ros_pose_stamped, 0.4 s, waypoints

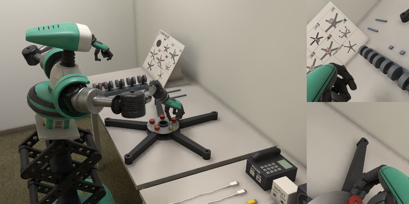R 545 -181 65, 0 3 -100, 99 -12 0, 21, tips 12 29 124, 24 64 125, 6 65 124, -10 43 56, -22 42 50. L 356 461 182, 1 1 -100, -97 26 -1, 21, tips 17 -22 107, 17 -72 108, 7 -44 75, -9 -40 66, -22 -39 60. Base. Camera -85 -1573 954, 31 83 -46, 93 -37 -3
right_pose: {position: {x: 0.5446, y: -0.1811, z: 0.0646}, orientation: {x: -0.747, y: -0.665, z: -0.011, w: 0.013}}
right_gripper: {position: 0.0209}
right_thumb: {thumb_x: 0.0120, thumb_y: 0.0285, thumb_z: 0.1238}
right_index: {index_x: 0.0243, index_y: 0.0637, index_z: 0.1249}
right_middle: {middle_x: 0.0064, middle_y: 0.0651, middle_z: 0.1243}
right_ring: {ring_x: -0.0102, ring_y: 0.0432, ring_z: 0.0559}
right_little: {little_x: -0.0219, little_y: 0.0417, little_z: 0.0505}
left_pose: {position: {x: 0.3558, y: 0.4615, z: 0.1825}, orientation: {x: -0.610, y: 0.793, z: 0.000, w: 0.009}}
left_gripper: {position: 0.0210}
left_thumb: {thumb_x: 0.0170, thumb_y: -0.0218, thumb_z: 0.1068}
left_index: {index_x: 0.0169, index_y: -0.0716, index_z: 0.1079}
left_middle: {middle_x: 0.0066, middle_y: -0.0440, middle_z: 0.0748}
left_ring: {ring_x: -0.0095, ring_y: -0.0403, ring_z: 0.0657}
left_little: {little_x: -0.0216, little_y: -0.0391, little_z: 0.0598}
base: {forward: 0.0000, left: 0.0000, turn_left: 0.000}

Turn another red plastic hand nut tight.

right_pose: {position: {x: 0.5501, y: -0.1813, z: 0.0660}, orientation: {x: -0.963, y: -0.268, z: -0.012, w: 0.006}}
right_gripper: {position: 0.0062}
right_thumb: {thumb_x: 0.0190, thumb_y: 0.0535, thumb_z: 0.1148}
right_index: {index_x: 0.0225, index_y: 0.0544, index_z: 0.1219}
right_middle: {middle_x: 0.0059, middle_y: 0.0573, middle_z: 0.1209}
right_ring: {ring_x: -0.0104, ring_y: 0.0435, ring_z: 0.0558}
right_little: {little_x: -0.0214, little_y: 0.0413, little_z: 0.0507}
left_pose: {position: {x: 0.3561, y: 0.4623, z: 0.1821}, orientation: {x: -0.610, y: 0.793, z: -0.001, w: 0.008}}
left_thumb: {thumb_x: 0.0165, thumb_y: -0.0224, thumb_z: 0.1072}
left_index: {index_x: 0.0167, index_y: -0.0710, index_z: 0.1077}
left_middle: {middle_x: 0.0060, middle_y: -0.0437, middle_z: 0.0745}
left_ring: {ring_x: -0.0095, ring_y: -0.0396, ring_z: 0.0654}
left_little: {little_x: -0.0213, little_y: -0.0392, little_z: 0.0592}
